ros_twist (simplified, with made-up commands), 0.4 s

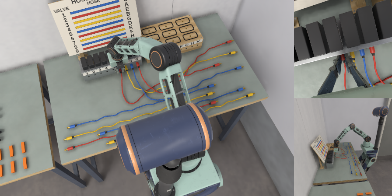R 630 139 54, 19 0 -98, 0 -100 0, 14. Base. Camera -208 216 1295, 44 -12 -89, -32 -95 -3

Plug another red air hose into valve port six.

twist: {linear: {x: 0.000, y: 0.000, z: 0.001}, angular: {x: 0.01, y: 0.01, z: 0.00}}
gripper: {position: 0.026}
cmd_vel: {linear: {x: 0.000, y: 0.000}, angular: {z: 0.000}}
